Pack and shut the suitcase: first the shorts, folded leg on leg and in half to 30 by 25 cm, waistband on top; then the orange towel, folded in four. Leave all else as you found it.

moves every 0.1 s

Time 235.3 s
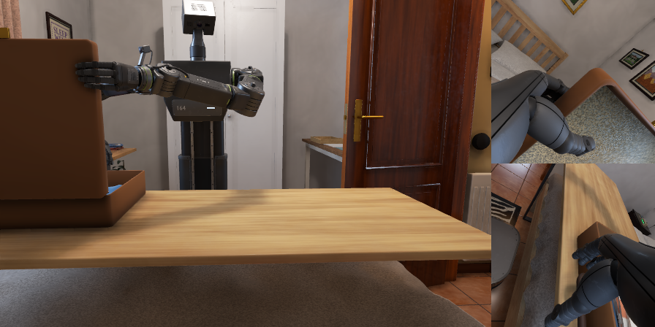C509 R363548565500600500592500462080t513493604i518586605m503586606r489586602l477584588e335478639 L408478446403501476476499597050t513492605i518429606m503429605r490429602l477428592e501493527

hold
hold
hold
L501500506499501500500l500500499
L501500511497502500500
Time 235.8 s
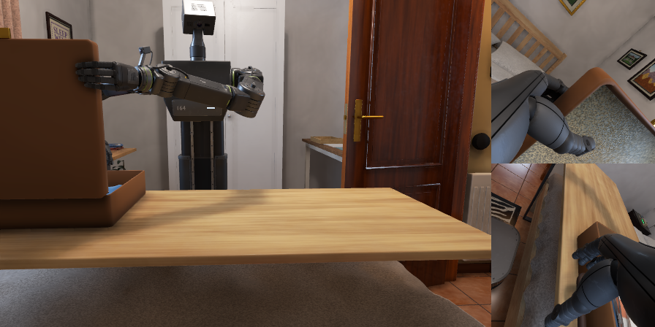C509 R363548565500600500592500462080t513493604i518586605m503586606r489586602l477584588e335478639 L408478447403500476476501597050t513492605i518429606m503429605r490429602l477428592e501494527

L501500515495503500500
L501500517494503500500l501502500
L501501518493503500500
L501501520493503500500l501502501
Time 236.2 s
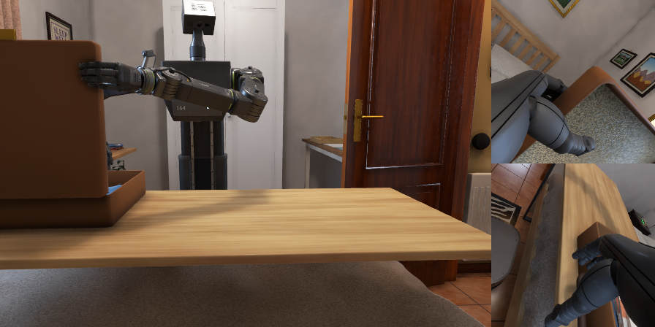C509 R363548565500600500592500462080t513493604i518586605m503586606r489586602l477584588e335478639 L408478451402500479479506598050t513492605i518429606m503429605r490429602l477428591e504498528

L501501521492504500500
L501502522492504500500l500501501
L501503522491504499500l499500500e509509504
L500503523491504499500l499499500
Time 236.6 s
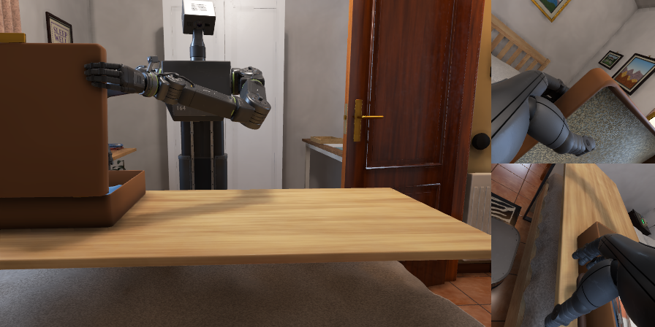C509 R363548565500600500592500462080t513493604i518586605m503586606r489586602l477584588e335478639 L408478458401498483483515597050t513492605i518429606m503429605r490429602l478429592e506504530

L500504524491505499500l499498500
L501505525491505499500
L501506526490505499500
L500506527490505499500
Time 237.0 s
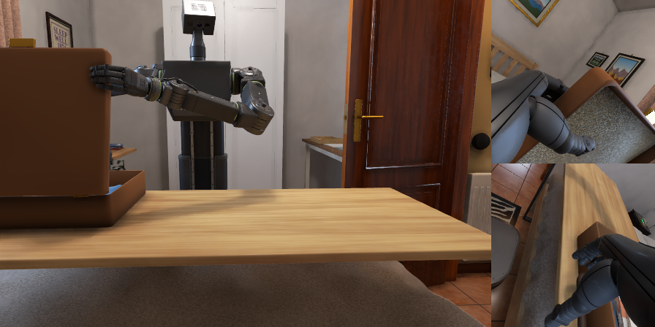C509 R363548565500600500592500462080t513493604i518586605m503586606r489586602l477584588e335478639 L408480467401498489489527596050t513492605i518429606m503429605r490429602l477427592e509508533

L500507527489505498500
L501508527489505498500
L501510527489505498500
L500511527489505498500
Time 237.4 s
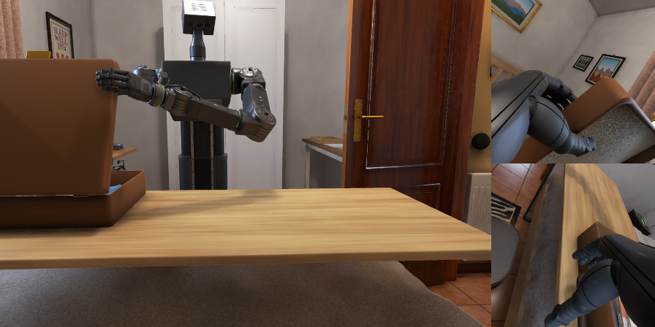C509 R363548565500600500592500462080t513493604i518586605m503586606r489586602l477584588e335478639 L408482476400500494495539592051t513492605i518429606m503429605r490429602l477427592e511515537

L499511527489505497500
L499512527488505497500
L499513527488506497500
L499515527488506497500
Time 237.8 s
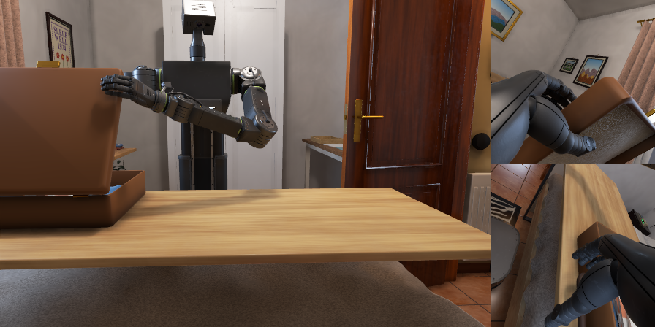C509 R363548565500600500592500462080t513493604i518586605m503586606r489586602l477584588e335478639 L407486485400503500501551586051t513492605i518429606m503429605r490429602l477427592e513520541

L499515527489506497500t500499499
L499516526489505496500
L499517526488505496500
L499518525488505496500
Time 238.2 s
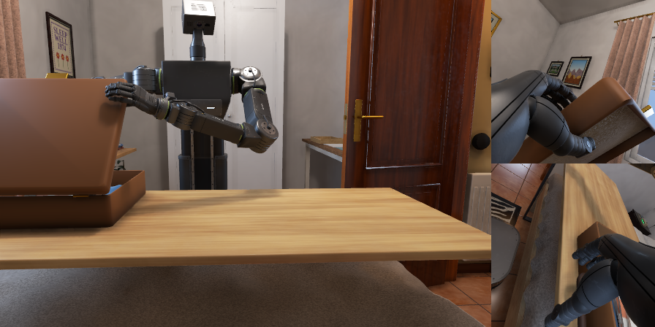C509 R363548565500600500592500462080t513493604i518586605m503586606r489586602l477584588e335478639 L406492494400508505508562578051t513492604i518429606m503429605r490429602l477427592e514525545

L499519524488505496500
L499520523489504496500
L500521523489504495500t500498501
L500521522488504495500
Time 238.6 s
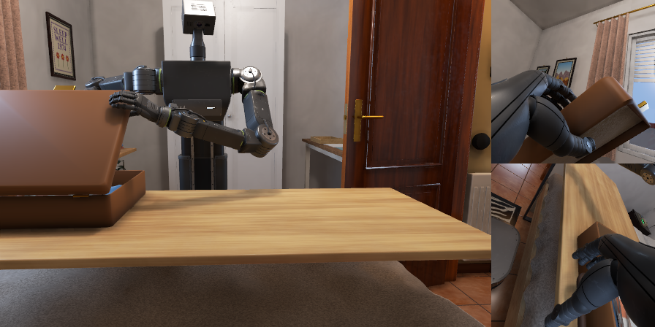C509 R363548565500600500592500462080t513493604i518586605m503586606r489586602l477584588e335478639 L406498502401513508515571569051t513493604i518429606m503429605r490429602l477427592e515530550

L499521521488504495500
L499521520489504496500e500508510
L499522519489504495500e500507509
L499522518490504495500
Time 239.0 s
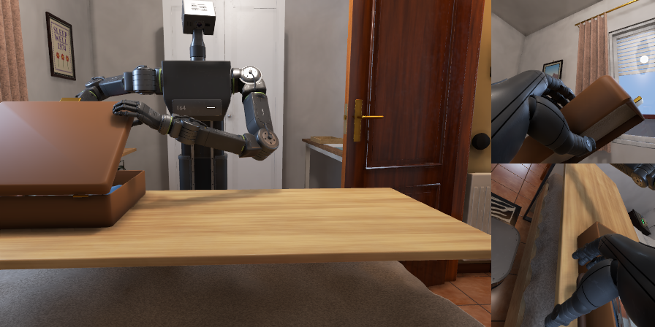C509 R363548565500600500592500462080t513493604i518586605m503586606r489586602l477584588e335478639 L405505509402520510522579558051t513492605i518429606m503429605r490429602l477427592e515533554

L499522517489503495500
L500523516490503496500
L500522515490502497500
L500522514490501498500
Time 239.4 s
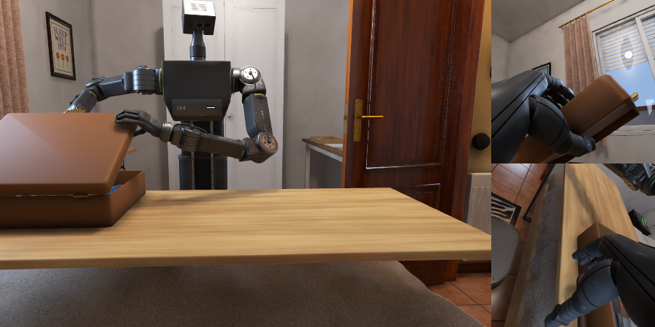C509 R363548565500600500592500462080t513493604i518586605m503586606r489586602l477584588e335478639 L405513515404526510527584547051t513493605i518429606m503429605r490429602l477427592e515537559

L500521513490501498500t499497500
L500521512491501499500
L500521511491501499500
L500521511492501499500
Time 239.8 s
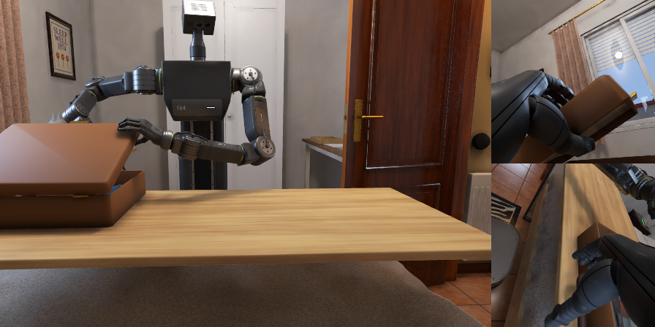C509 R363548565500600500592500462080t513493604i518586605m503586606r489586602l477584588e335478639 L405520518404528508529588539050t512492605i518429606m503429605r490429602l477427592e513540565

L500519509492500498500
L500519508493500498500t500497500
L501518508493500499500
L501517507493501499500
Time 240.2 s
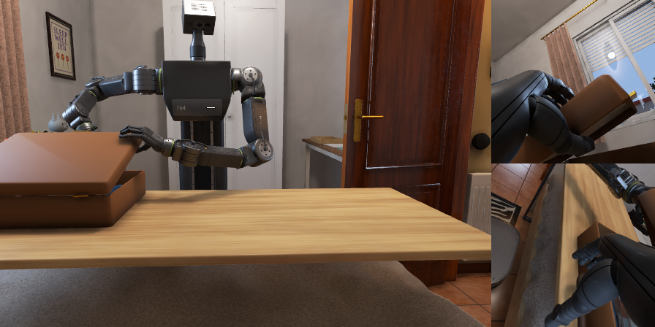C509 R363548565500600500592500462080t513493604i518586605m503586606r489586602l477584588e335478639 L404527521405530505530591529050t512492605i518429606m503429605r490429602l477427592e511543569

L501516506494501499500t501498500
L501513505494501499500
L501509504
hold
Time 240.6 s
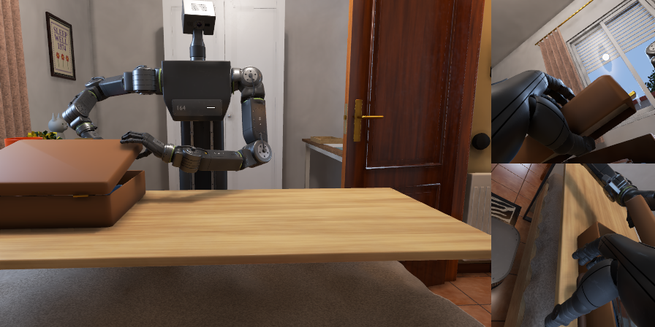C509 R363548565500600500592500462080t513493604i518586605m503586606r489586602l477584588e335478639 L404531523405531504531592523050t513492605i518429606m503429605r490429602l477427592e510544571

hold
hold
L501502501499500499500
L501504501
L501506501498500499500
